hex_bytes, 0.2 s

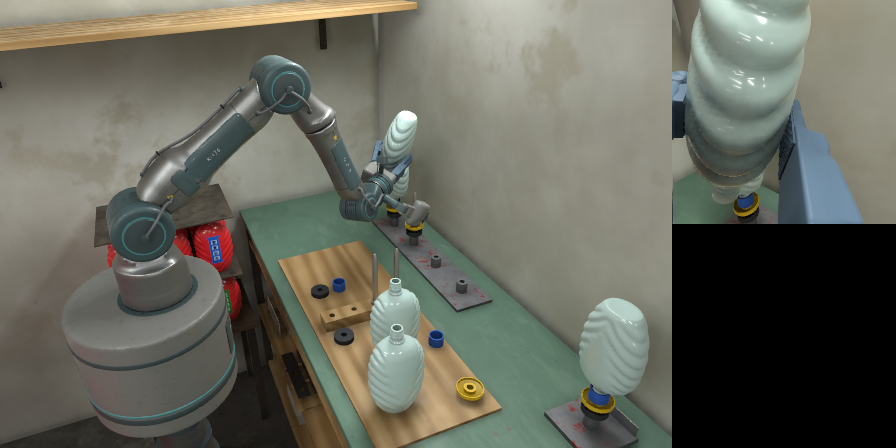R 171 547 1338, 57 -16 81, 79 37 -49, 77. Base. Camera 867, -2 49 87, 100 5 0

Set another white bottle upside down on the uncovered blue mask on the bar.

80593C97588F86E5A7407800800800
